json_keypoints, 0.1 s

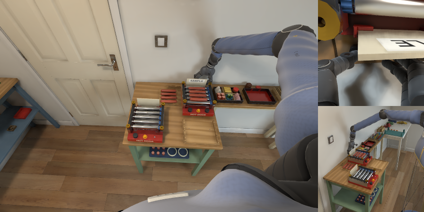R 873 -656 46, 12 13 -98, 38 91 17, 47, tips 0 -34 176, 15 35 178, -15 36 178. Base. Head -19 51. Camera 129 -33 868, 59 -20 -78, -33 -94 0
{"arm": {"points": [859.1, -671.7, 164.3, 860.4, -686.5, 40.6, 885.9, -625.2, 51.8], "thumb": [0.0, -34.4, 176.5], "index": [15.2, 35.0, 177.8], "middle": [-15.2, 36.0, 178.2]}, "base": [0.0, 0.0, 0.000], "head": [-0.333, 0.887]}

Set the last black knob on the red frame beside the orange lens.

{"arm": {"points": [852.7, -683.8, 160.6, 852.4, -702.1, 36.1, 881.2, -632.9, 49.1], "thumb": [0.0, -43.4, 177.9], "index": [15.2, 35.3, 177.5], "middle": [-15.2, 36.3, 177.9]}}
